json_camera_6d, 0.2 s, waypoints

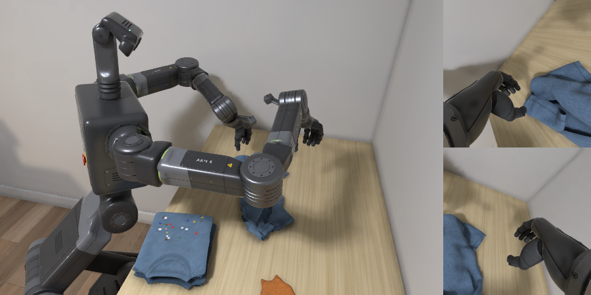R 269 -11 1129, 1 84 54, 70 -39 59, 47, tips 15 16 124, 21 78 125, 4 77 125, -13 79 122, -28 80 110. L 81 -12 1314, 1 84 54, -56 45 -70, 41, tips 15 -19 125, 21 -75 125, 4 -75 125, -12 -76 122, -27 -78 109. Base. Camera 791, -1 -84 -54
{"right": {"position": [0.269, -0.011, 1.129], "rotation": [-0.710, -0.374, 0.597, 0.704, -0.389, 0.594], "gripper": 0.047, "thumb": [0.015, 0.016, 0.124], "index": [0.021, 0.078, 0.125], "middle": [0.004, 0.077, 0.125], "ring": [-0.013, 0.079, 0.122], "little": [-0.028, 0.080, 0.110]}, "left": {"position": [0.081, -0.012, 1.314], "rotation": [0.831, 0.292, -0.473, -0.556, 0.452, -0.697], "gripper": 0.041, "thumb": [0.015, -0.019, 0.125], "index": [0.021, -0.075, 0.125], "middle": [0.004, -0.075, 0.125], "ring": [-0.012, -0.076, 0.122], "little": [-0.027, -0.078, 0.109]}, "base": [0.000, 0.000, 0.000]}

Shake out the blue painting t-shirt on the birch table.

{"right": {"position": [0.269, -0.011, 1.130], "rotation": [-0.714, -0.372, 0.593, 0.700, -0.397, 0.594], "gripper": 0.047, "thumb": [0.015, 0.015, 0.125], "index": [0.021, 0.078, 0.125], "middle": [0.004, 0.078, 0.126], "ring": [-0.013, 0.079, 0.122], "little": [-0.028, 0.080, 0.109]}, "left": {"position": [0.081, 0.005, 1.324], "rotation": [0.812, 0.308, -0.496, -0.584, 0.444, -0.680], "gripper": 0.041, "thumb": [0.015, -0.019, 0.124], "index": [0.021, -0.075, 0.126], "middle": [0.004, -0.075, 0.125], "ring": [-0.012, -0.076, 0.122], "little": [-0.027, -0.078, 0.109]}, "base": [0.000, 0.000, 0.000]}
